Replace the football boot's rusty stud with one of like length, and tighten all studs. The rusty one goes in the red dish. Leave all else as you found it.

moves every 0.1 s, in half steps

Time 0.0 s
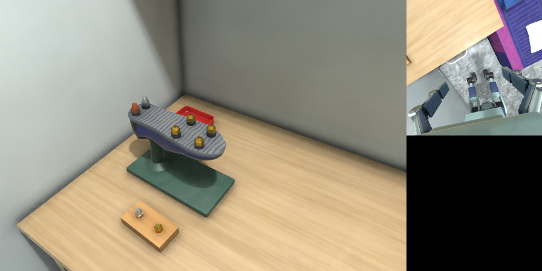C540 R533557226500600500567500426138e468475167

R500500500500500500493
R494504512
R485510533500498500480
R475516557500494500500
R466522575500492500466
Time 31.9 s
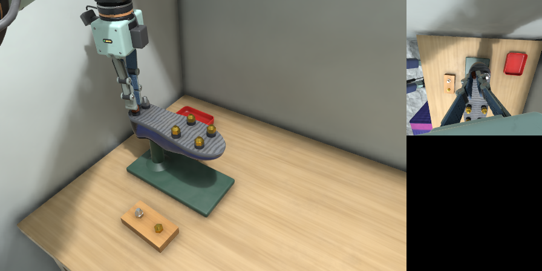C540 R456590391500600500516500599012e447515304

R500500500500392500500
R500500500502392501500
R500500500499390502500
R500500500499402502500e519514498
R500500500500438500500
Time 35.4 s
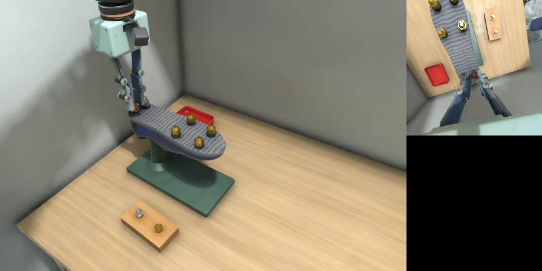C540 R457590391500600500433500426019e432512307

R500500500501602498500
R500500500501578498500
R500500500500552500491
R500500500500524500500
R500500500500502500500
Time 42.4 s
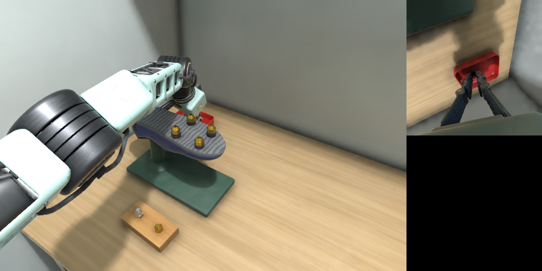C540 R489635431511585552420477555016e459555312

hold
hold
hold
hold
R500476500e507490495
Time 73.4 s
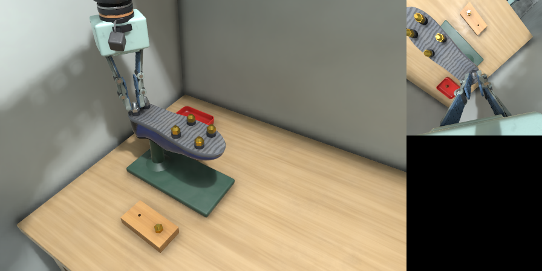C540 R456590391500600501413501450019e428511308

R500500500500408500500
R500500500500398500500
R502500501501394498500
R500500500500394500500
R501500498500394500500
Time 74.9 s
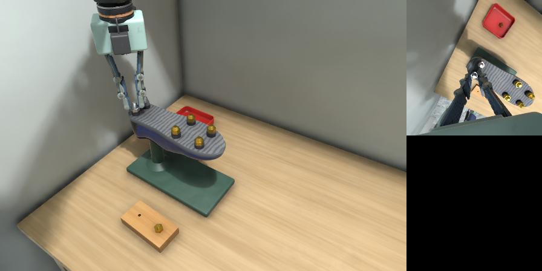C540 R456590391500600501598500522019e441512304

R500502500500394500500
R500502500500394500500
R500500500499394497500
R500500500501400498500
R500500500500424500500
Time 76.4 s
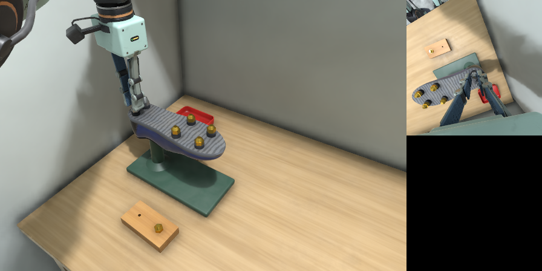C540 R457590391500600501422500563019e449516303

R500500500500448500491
R499500502500476500500
R500500500500498500500
R497500501500520500500
R500500500502540501500
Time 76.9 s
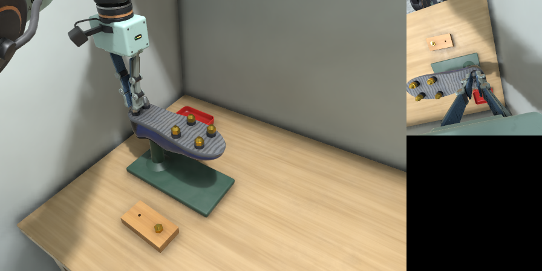C540 R457591391500600501416500554012e450516303

R500500500502568501497
R500500500500594500500e493496501
R500500500498606499500
R500500500500608500500
R500500500500610500500
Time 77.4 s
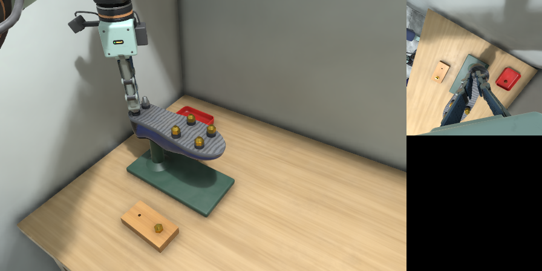C540 R457590391500600501494499600012e447514303

R500500500500604500500
R500500500500578500500
R500500500500552500500
R500500500500540500500
R500500500500536500500
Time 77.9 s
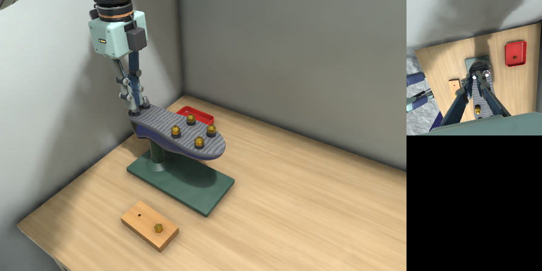C540 R456590391500600501552499586012e444513304

R500500500500534500500
R500500500500540500500
R500500500500566500500
R500500500500586500500
R500500500500574500500
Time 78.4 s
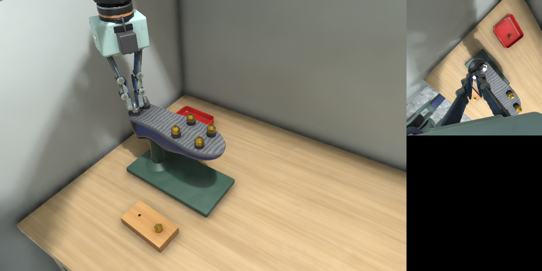C540 R456591391500600501590499544012e442512304

R500500500500552500500
R500500500500538500500
R500500500500536500500
R501500498500536500500
R501500498500540500500
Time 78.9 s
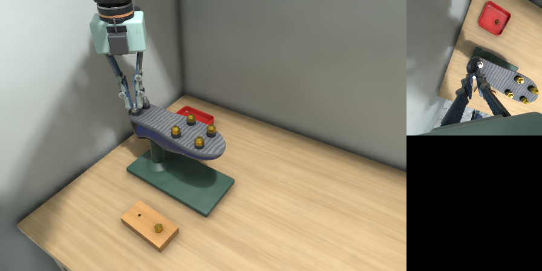C540 R456591391500600501600500508012e440512305

R501500498500564500500
R500500500500592500500
R500500500500606500500
R501500498500608500500
R501500498500608500500
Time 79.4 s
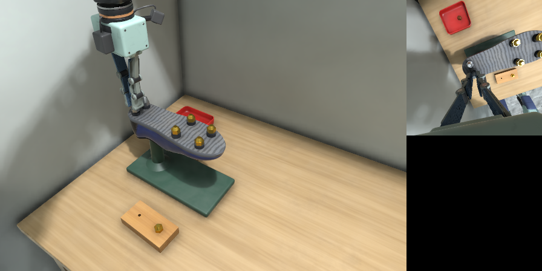C540 R456591391500600501570501428012e437511305

R501500498500604500500
R500500500500580500500
R500500500500550500500
R500500500500538500500
R500500500500536500500
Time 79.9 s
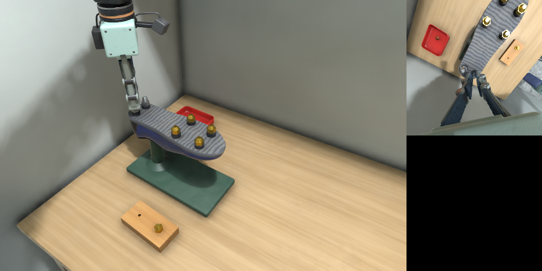C540 R456591391500600501517501401012e434511306

R500500500500536500500
R500500500500540500500
R500500500500564500500
R500500500500592500500
R501500498500606500500
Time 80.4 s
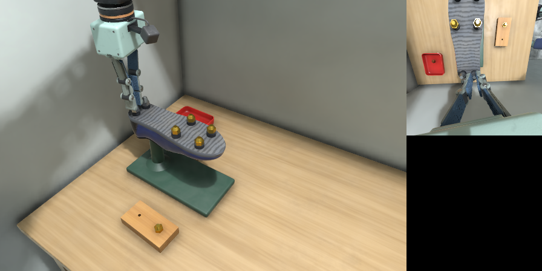C540 R456591391500600501456501410012e431511307

R500500500500606500500
R500500500500608500500
R500500500500602500500
R500500500500564500500
hold
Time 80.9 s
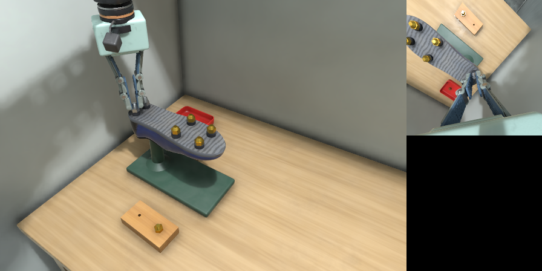C540 R456591391500600501405500467012e427511308

hold
hold
R500500500501484498507
R500500500501464498500
R500500500500434500500
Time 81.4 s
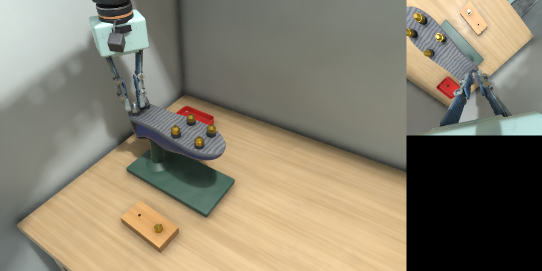C540 R456591391500600502413501450019e427511308

R503500499498408499500
R500500500498398499500
R498500499500396500500
R500500500500394500500e524500492
R500500500500394500500
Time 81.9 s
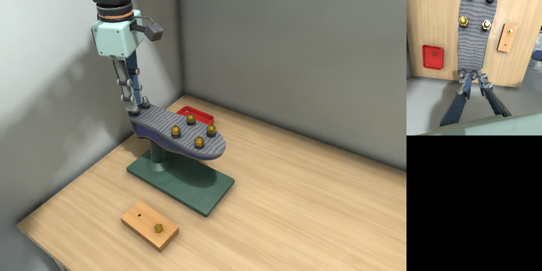C540 R456591391500600501491501400019e432510306

R500500500500394500500
R498500499498394499500
R500500500498396499500
R500502500500400500500
R500500500500422500500
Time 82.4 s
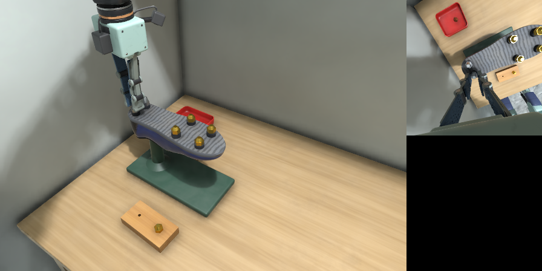C540 R457591391500600501576500435019e437511305

R500498500500450500500
R500500500500464500500
R500502500500466500500
R500500500500466500500
R500500500500460500500
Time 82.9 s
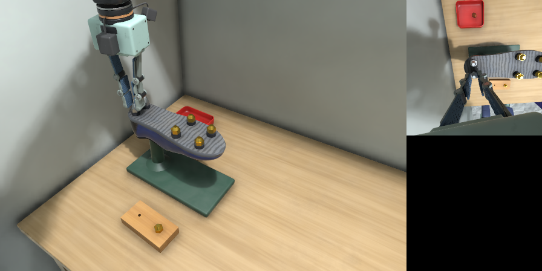C540 R456591391500600501594500466019e438511305

R500500500500436500500
R500500500498410499500
R500500500498396499500
R499500502500394500500
R500500500500396500500
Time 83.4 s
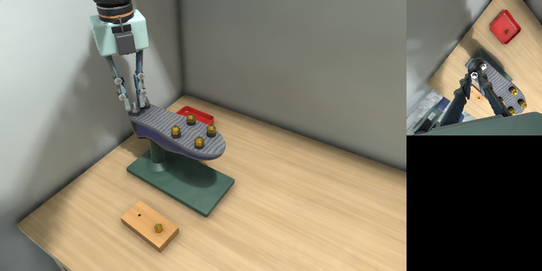C540 R456590391500600501587499550019e442512304

R500500500500394500500
R500502500500394500500
R498500499500396500500
R500500500498396499500
R500500500499392497500
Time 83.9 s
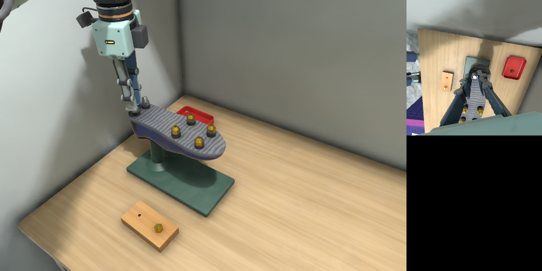C540 R456591391501600501506499600019e446514303

R500502500500394500500
R500500500500394500500
R500500500500394500500
R500500500500398500500
R500500500500420500500
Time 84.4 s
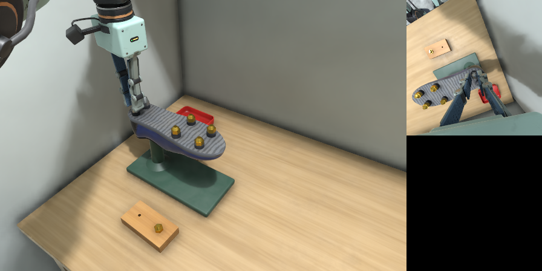C540 R456591391500600501427500569019e449516303

R500500500500448500491
R500500500500476500500
R500500500500498500500
R499500502500520500496
R499500502500540500500
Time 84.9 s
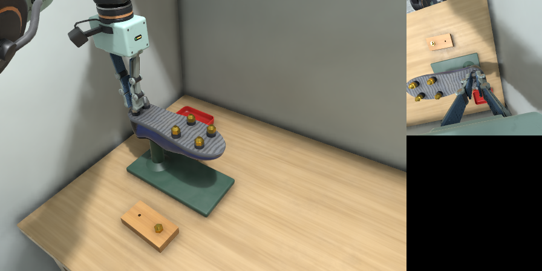C540 R457591391500600501416500554012e450516303

R499500502500570500500
R500500500502594501500
R500500500502606501500e494490499
R500500500500602500500
R500500500498578499500
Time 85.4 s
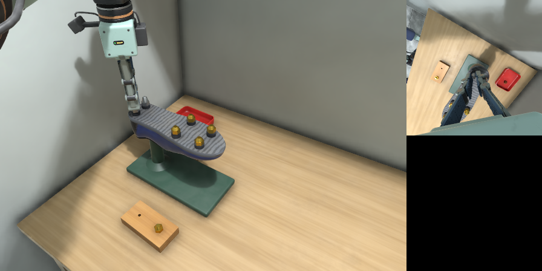C540 R456591391500600501490499600012e448514303

R500500500500552500500
R500500500500538500500
R500500500500534500500
R500500500500536500500
R500500500500540500500
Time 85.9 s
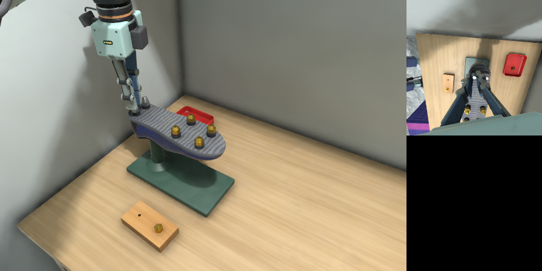C540 R456591391500600501527499596012e446513303

R500500500500564500500
R501500498500592500500
R501500498500606500500
R501500498500608500500
R501500498500608500500
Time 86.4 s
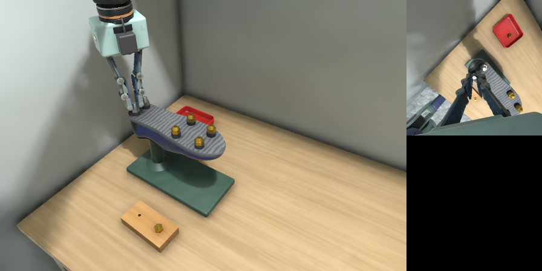C540 R456591391500600501591499540012e442512304

R501500498500608500500
R501500498499608502500
R501500498499608502500
R499500497500610500500
R499500497500602500500
